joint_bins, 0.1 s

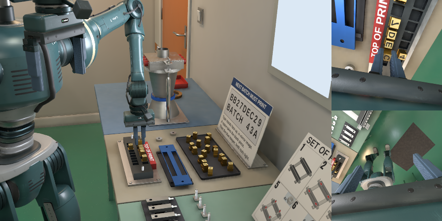R joints 151 41 -119 102 -45 97 -128, 370 -192 520, 0 0 -100, 0 -100 0, 110. L joints -10 106 -55 129 -131 32 6, 171 421 62, 0 1 -100, -76 -65 -1, 15. Torso joints 491. Base. Camera 887 -752 749, -42 82 -38, 89 46 0

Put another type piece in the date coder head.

128 128 128 128 128 128 128 255 128 126 128 127 127 129 128 0 128 128 128 128
